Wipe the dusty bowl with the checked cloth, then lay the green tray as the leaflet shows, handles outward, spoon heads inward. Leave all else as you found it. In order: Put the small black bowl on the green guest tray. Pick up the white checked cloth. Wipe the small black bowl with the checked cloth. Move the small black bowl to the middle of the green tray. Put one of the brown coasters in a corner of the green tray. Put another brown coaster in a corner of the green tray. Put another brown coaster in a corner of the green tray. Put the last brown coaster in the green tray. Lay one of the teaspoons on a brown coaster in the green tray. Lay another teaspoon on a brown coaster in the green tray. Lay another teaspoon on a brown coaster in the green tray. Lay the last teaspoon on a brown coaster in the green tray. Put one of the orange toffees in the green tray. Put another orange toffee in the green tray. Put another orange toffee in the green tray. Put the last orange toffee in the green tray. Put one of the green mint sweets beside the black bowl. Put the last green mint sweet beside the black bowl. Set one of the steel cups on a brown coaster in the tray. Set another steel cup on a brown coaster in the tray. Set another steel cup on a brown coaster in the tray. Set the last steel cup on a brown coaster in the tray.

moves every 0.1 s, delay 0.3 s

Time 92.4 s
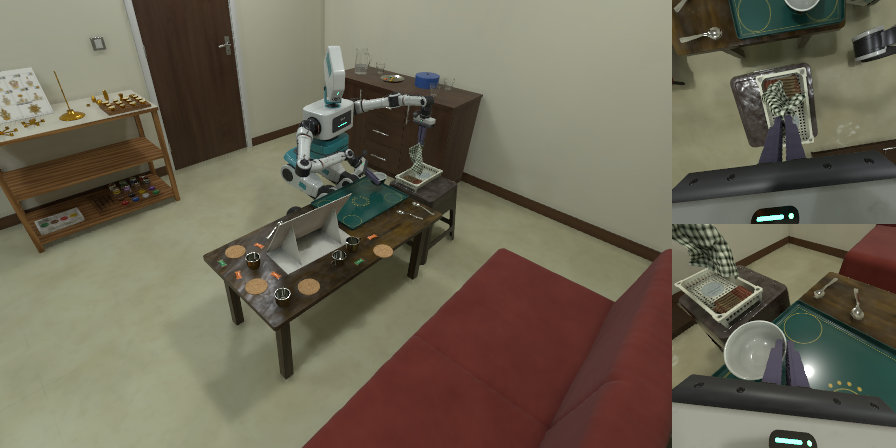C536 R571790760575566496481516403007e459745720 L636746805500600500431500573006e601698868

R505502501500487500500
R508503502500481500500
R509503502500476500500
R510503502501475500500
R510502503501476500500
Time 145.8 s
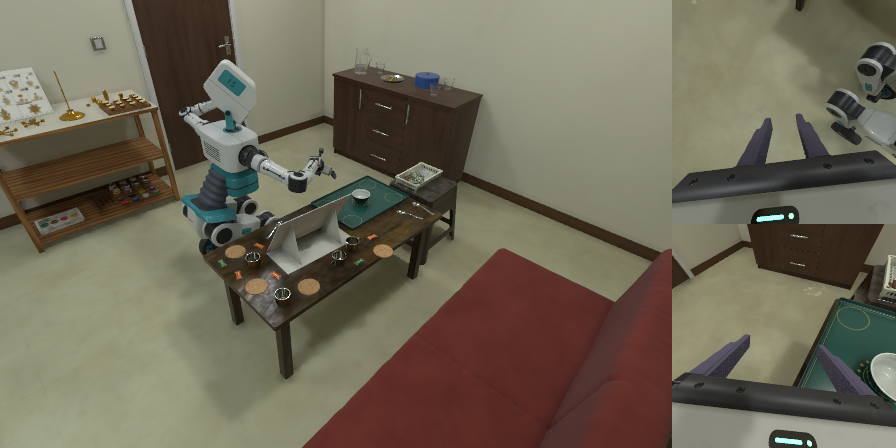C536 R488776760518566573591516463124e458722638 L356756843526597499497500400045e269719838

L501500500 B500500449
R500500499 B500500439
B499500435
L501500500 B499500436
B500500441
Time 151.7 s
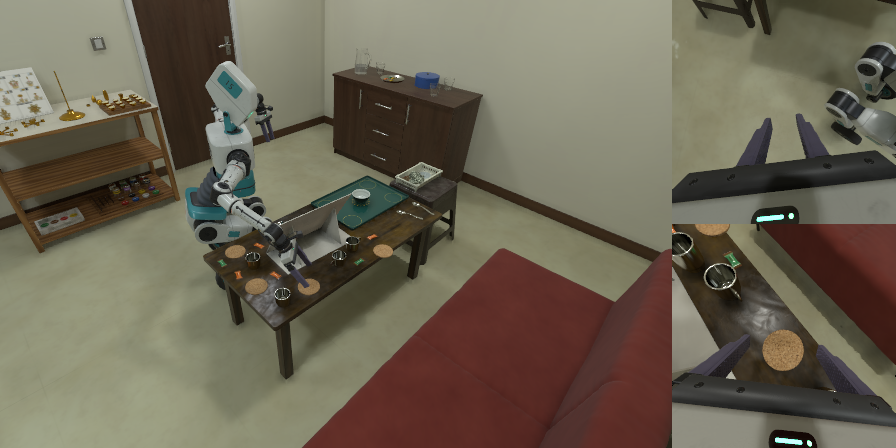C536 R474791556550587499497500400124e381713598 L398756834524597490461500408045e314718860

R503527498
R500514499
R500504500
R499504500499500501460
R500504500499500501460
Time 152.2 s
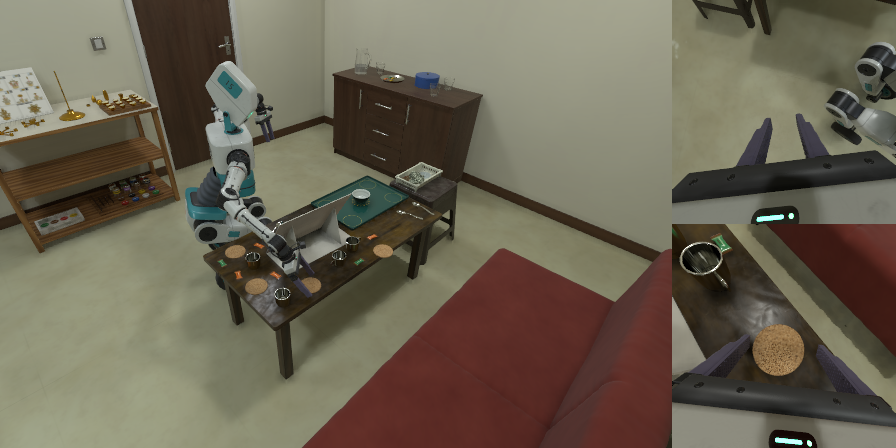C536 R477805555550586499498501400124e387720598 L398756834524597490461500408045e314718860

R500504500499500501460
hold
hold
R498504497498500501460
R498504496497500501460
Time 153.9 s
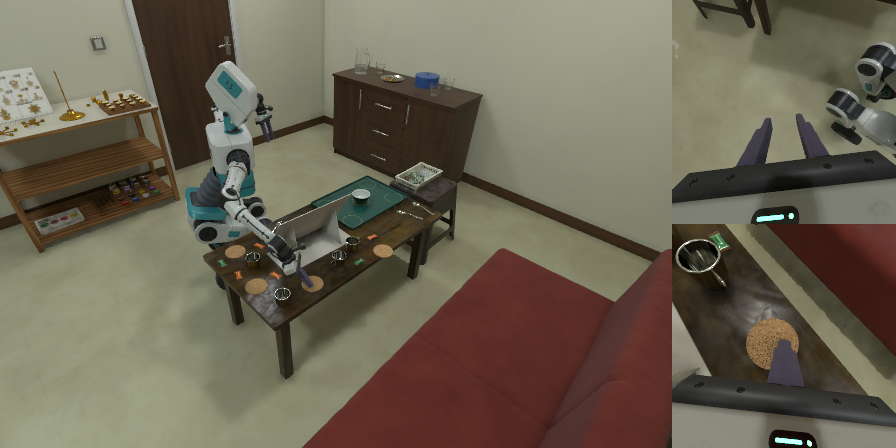C536 R477805554551586498497500400000e387720598 L397757834524597490461500408045e314718860

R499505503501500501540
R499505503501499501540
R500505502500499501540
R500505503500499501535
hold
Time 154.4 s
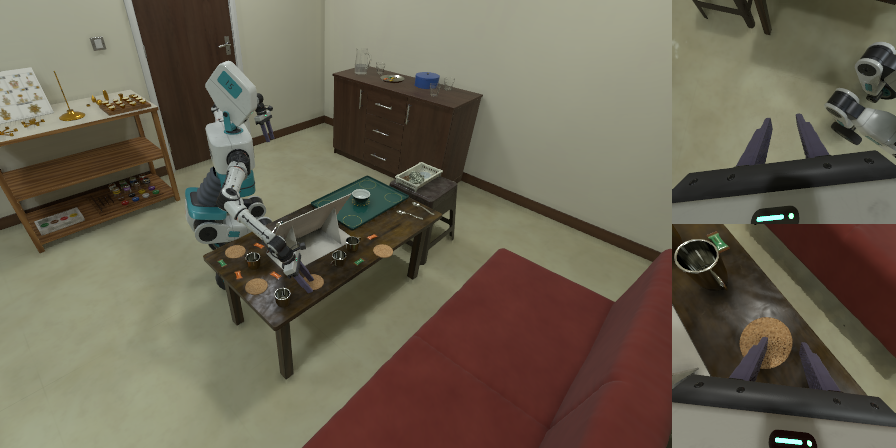C536 R477805554550586498497500400081e387720598 L398757834524597490461500408045e314718860

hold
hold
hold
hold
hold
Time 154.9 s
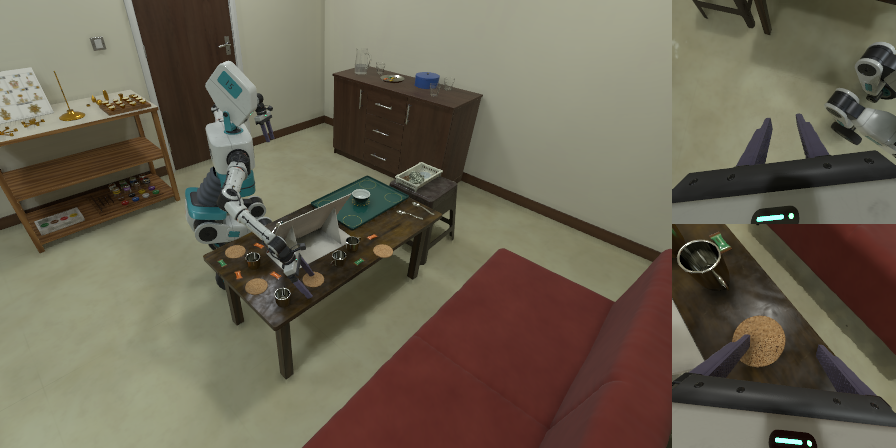C536 R477806555550586500498501400124e388721598 L397757834524597490461500408045e314718860

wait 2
R500501500
R499490500
R497477500
R495470500
R494472500
R495479500
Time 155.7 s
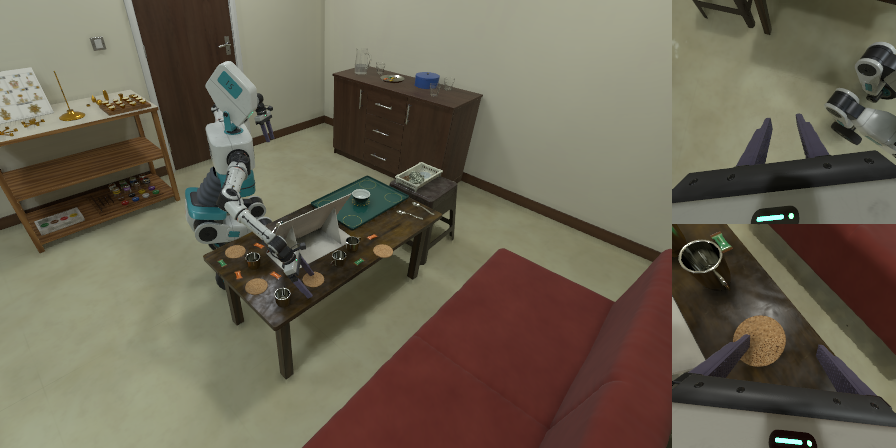C536 R477802555550587500498501400124e386718598 L398756834524597490461500408045e314718860

R497487500
R499495500
hold
R500500500
hold
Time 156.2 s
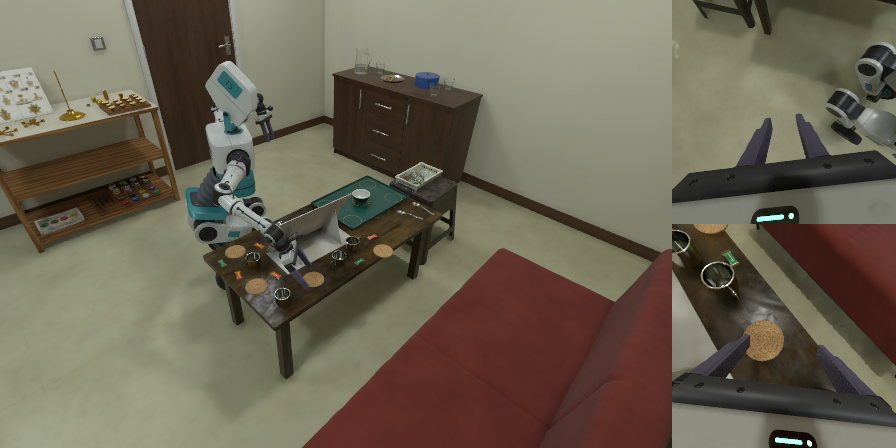C536 R474791555550587499498500400124e381714598 L398756834524597490461500408045e314718860

hold
hold
hold
R499501500
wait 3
R507511513500492500500
R514522526500484500500
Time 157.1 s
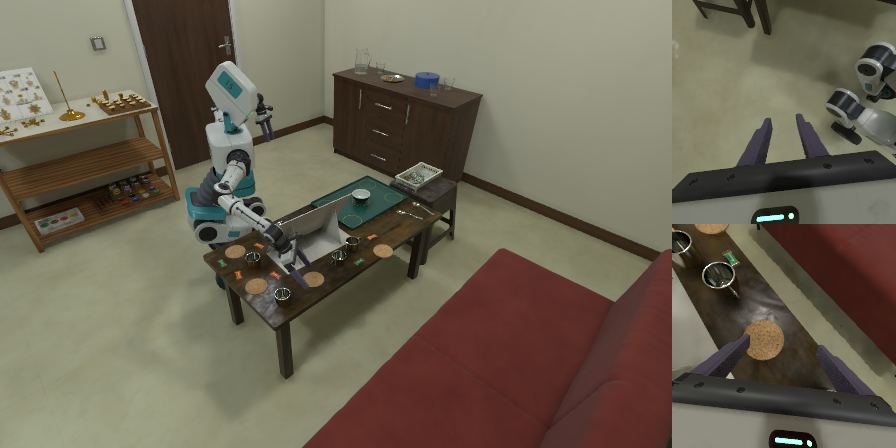C536 R474791555550587499498500400124e381714598 L398756834524597490461500408045e314718860

R514526527500483500500
R510524521500486500500
R506522513500492500500
R503519506
R501511501
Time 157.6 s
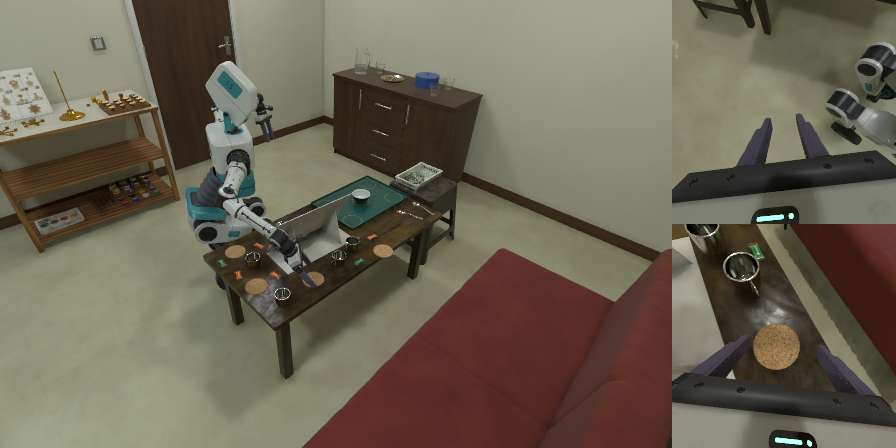C536 R479801565549587511521500402124e387720598 L398756834524597490461500408045e314718860

hold
hold
R500500500500500500460
R500500500500500500460
R500500500500500500460
hold
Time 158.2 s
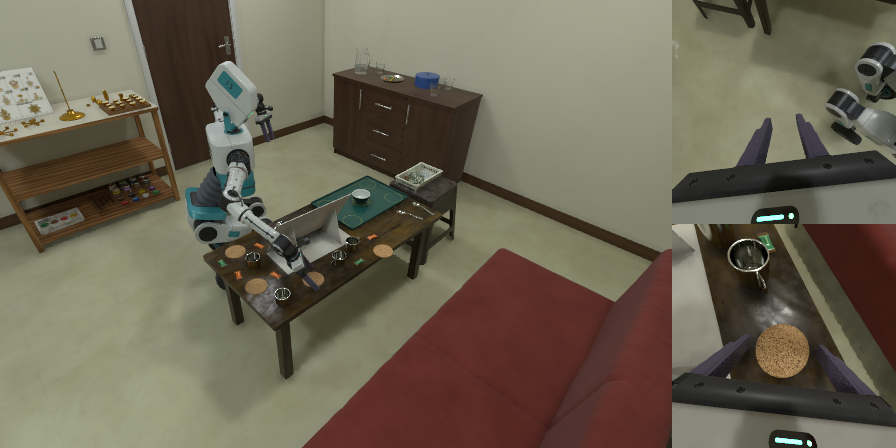C536 R480807567549587512523500403124e389722598 L398756834524597490461500408045e314718860

R500500500500500500460
R500500500500500500490
R500500500500500500490
R500500500500500500490
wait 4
R501483500
R503465501
R510457504
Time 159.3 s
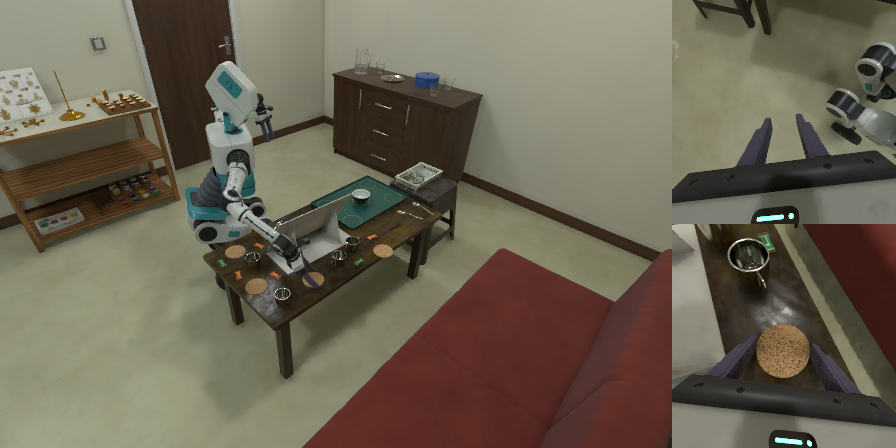C536 R480807567548587512523500403098e389722598 L398756834524597490461500408045e314718860

R521456508
R534457512500501500500
R542458515500502500500
R546459519500502499500
R546459521500502499500
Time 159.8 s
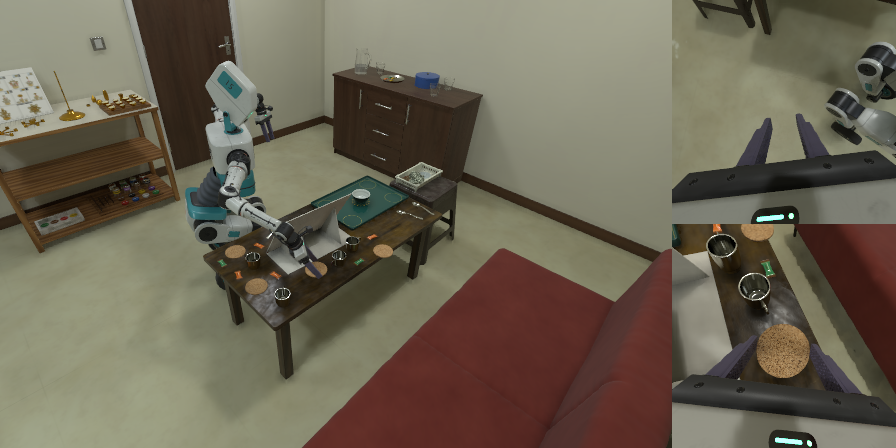C536 R490784570548587511523500403098e392716598 L398756834524597490461500408045e314718860

R545460523500502500500
R544463526499502500500
R542471533499502499500
R540480541500502499500
R538490548500502499500
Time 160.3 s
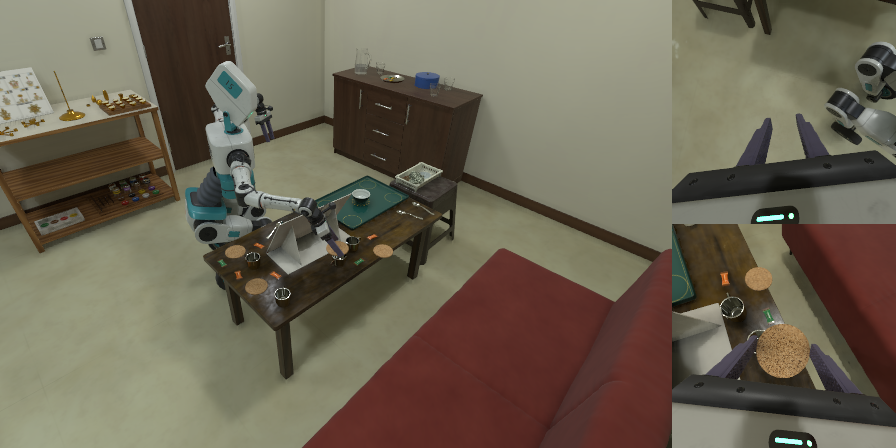C536 R512764580548587510519501402098e414718603 L398756834524597490461500408045e314718860

R536496553500502499500
R534498555500502499500
R532498556
R530499558500501500500
R528499559500502500500e527499525
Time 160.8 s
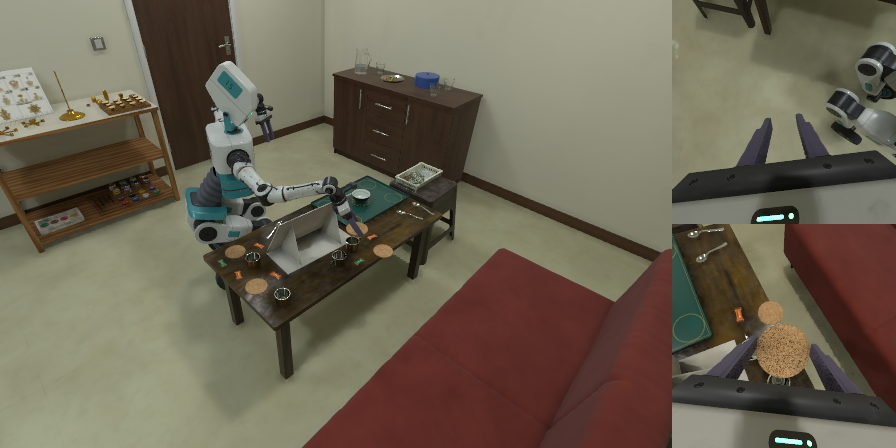C536 R534757605549587508515500401098e431721613 L398756834524597490461500408045e314718860

R525499560500502499500e525498526
R522498560500502499500e524499528
R514501561500502500500e520500526
R505502561500502500500e515501521
R493504560500502499500e509503512
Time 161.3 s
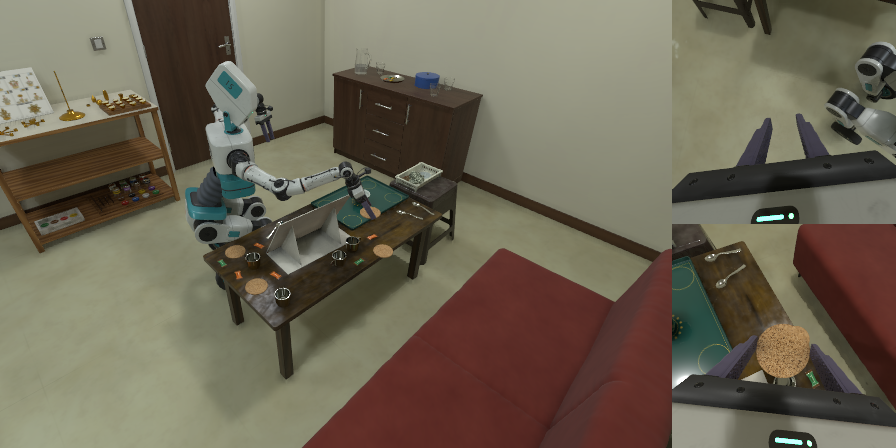C536 R550756637550587506512500401098e446721628 L398757834524597490461500408045e314718860

R481507559501503500500
R471508556501503500500
R466509553501502501500
R462512549501502501500
R459516546500503501500
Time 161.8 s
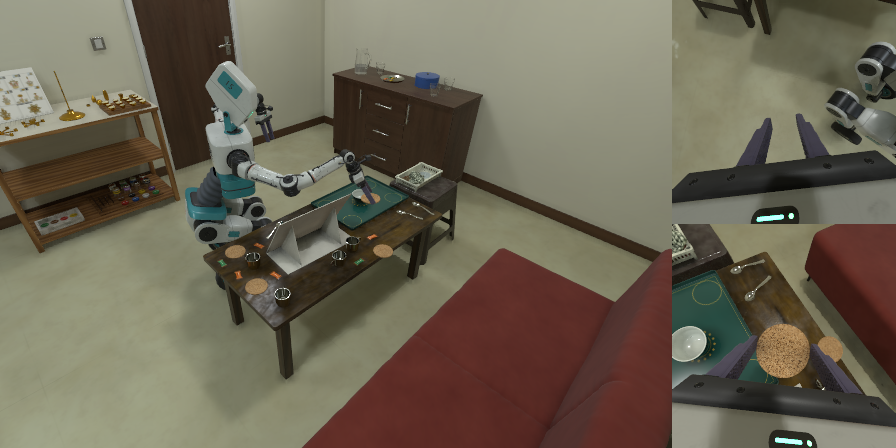C536 R545758674551586503506499400098e451724634 L398757834524597490461500408045e314718860

R457522543e503507506
R457528540501502501500e503509507
R457532537501502501500e503512508
R457534536
R456533534500501501500
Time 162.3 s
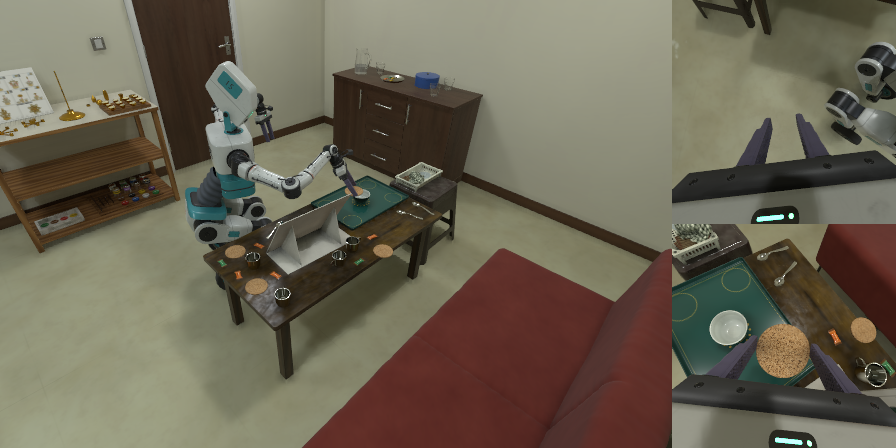C536 R523769699551586500501500400098e452728636 L398756834524597490461500408045e314718860

R456533532500502501500
R461534528
R468536522500501501500
R479536514e500516512
R489534507e498513506
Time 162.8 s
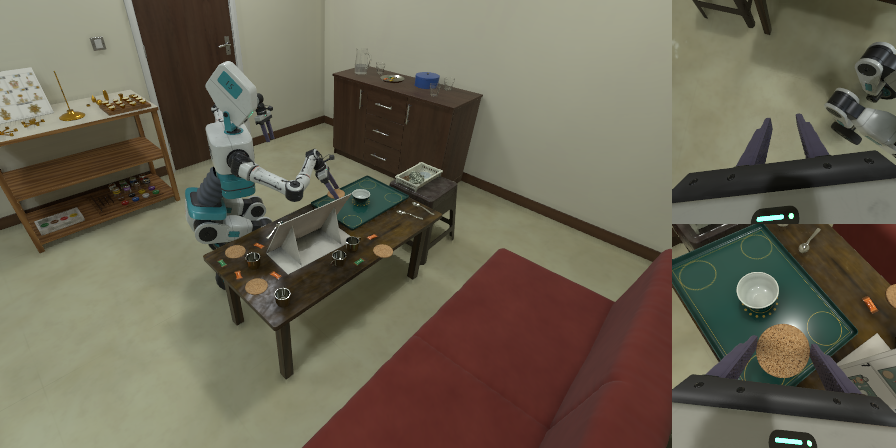C536 R500787718551586499498500400098e455738645 L398757834524597490461500408045e314718860

R496530503e497511502
R499524501
R500513500
R500504500500500500510
hold
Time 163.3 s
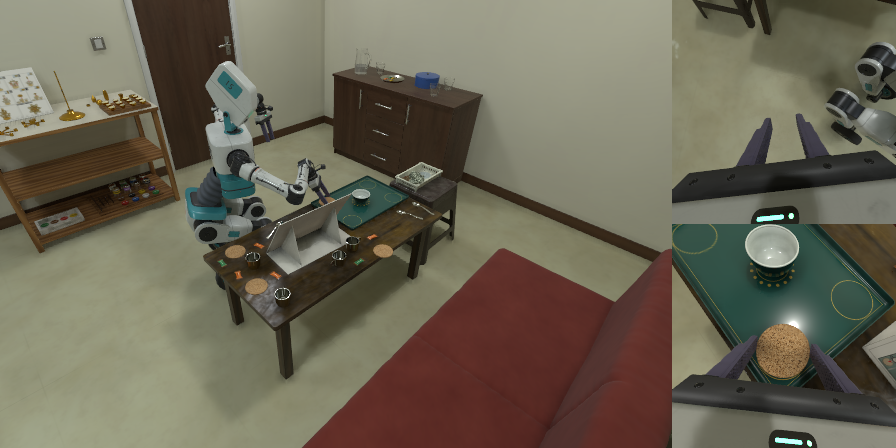C536 R494803722550587499498500400098e454745648 L398756834524597490461500408045e314718860

hold
hold
hold
hold
R500483499
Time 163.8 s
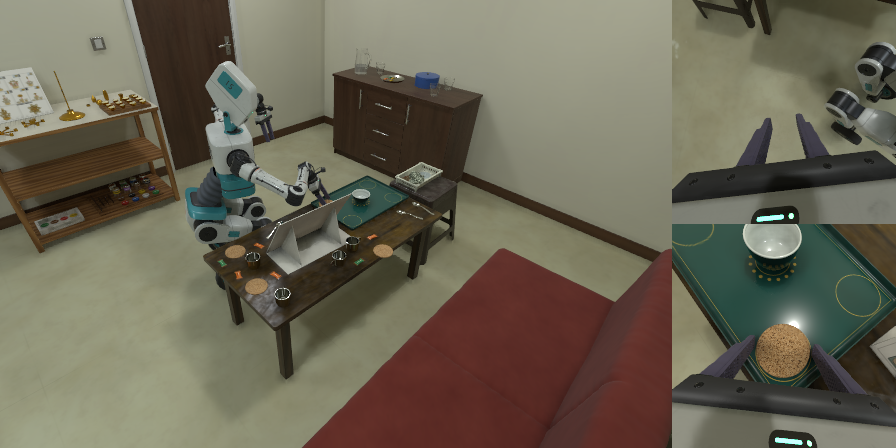C536 R494806722550587499498500400108e454746648 L398757834524597490461500408045e314718860

R500465497
R497454491
R495451483500500502517e501476487
R492450474500501503500e497474477
R489450466500501504500e492475472
R486451461499500504500e488476469
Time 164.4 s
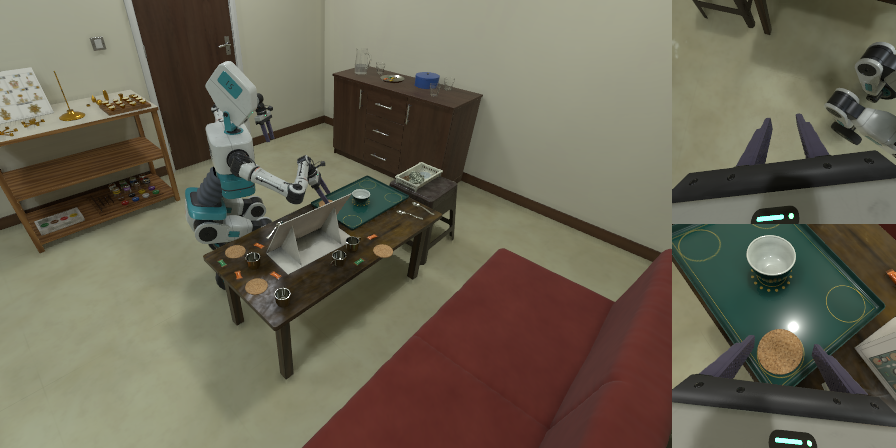C536 R493790720550587499498500400108e454738644 L398757834524597490461500408045e314718860

R485453459499500504500e485476470
R484455457500500504500
R483459454500500505500
R482467449499501506500
R481475446499501507500
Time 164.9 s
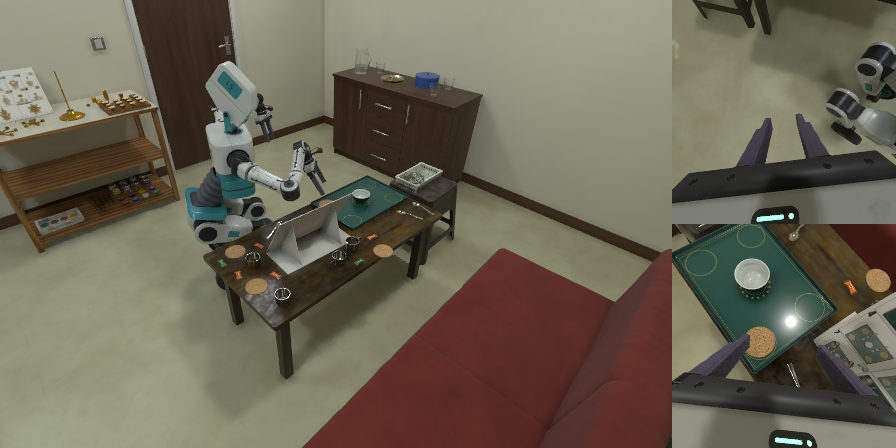C536 R486763700544590499498500400125e446725627 L398757834524597490461500408045e314719860

R478484443499500508500
R474490441500500508500
R470491442500501507500
R468491444499501507500
R470490444499500506500
